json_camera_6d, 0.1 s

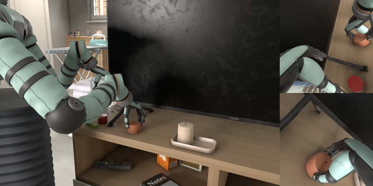R -24 124 938, 0 97 25, 76 -17 63, 46, tips 13 11 104, 18 69 105, 3 69 105. L -151 -8 1004, 0 97 25, -95 7 -29, 81, tips 13 10 103, 18 -89 104, 3 -89 105. Camera 390, 0 -97 -25
{"right": {"position": [-0.024, 0.124, 0.938], "rotation": [-0.648, -0.191, 0.737, 0.761, -0.165, 0.627], "gripper": 0.046, "thumb": [0.013, 0.011, 0.104], "index": [0.018, 0.069, 0.105], "middle": [0.003, 0.069, 0.105]}, "left": {"position": [-0.151, -0.008, 1.004], "rotation": [0.299, 0.242, -0.923, -0.954, 0.075, -0.289], "gripper": 0.081, "thumb": [0.013, 0.010, 0.103], "index": [0.018, -0.089, 0.104], "middle": [0.003, -0.089, 0.105]}}

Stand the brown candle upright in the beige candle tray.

{"right": {"position": [-0.019, 0.106, 0.930], "rotation": [-0.648, -0.191, 0.737, 0.762, -0.164, 0.627], "gripper": 0.031, "thumb": [0.015, 0.040, 0.097], "index": [0.017, 0.052, 0.103], "middle": [0.004, 0.058, 0.103]}, "left": {"position": [-0.150, -0.008, 1.004], "rotation": [0.299, 0.242, -0.923, -0.954, 0.075, -0.289], "gripper": 0.081, "thumb": [0.013, 0.010, 0.103], "index": [0.018, -0.089, 0.104], "middle": [0.003, -0.089, 0.105]}}
